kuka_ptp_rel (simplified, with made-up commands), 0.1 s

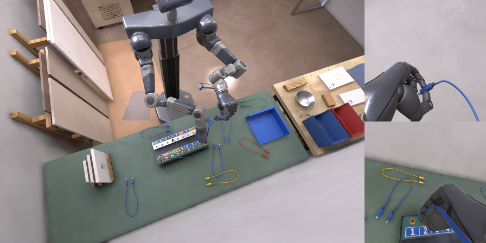R joints 3 67 -66 57 26 -72 80, 676 12 1038, 11 25 -96, 92 -40 0, 0, tips 15 38 124, 16 56 125, 7 45 63, -10 42 56, -22 42 51. L joints 22 79 -57 90 7 -57 56, 684 55 1387, 81 -16 -57, -57 4 -82, 1, tips 19 -35 106, 19 -56 107, 6 -45 63, -10 -43 56, -22 -42 51. Torso joints 694. Base. Camera 875 -243 2131, -32 13 -94, 34 94 1

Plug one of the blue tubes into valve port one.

R: PTP_REL {A1 0.47, A2 -1.01, A3 -0.59, A4 -0.45, A5 -0.58, A6 1.43, A7 -0.26}
L: PTP_REL {A1 -0.57, A2 -1.53, A3 -0.75, A4 -0.06, A5 -2.17, A6 0.42, A7 1.06}
L: GRIP(0.0)
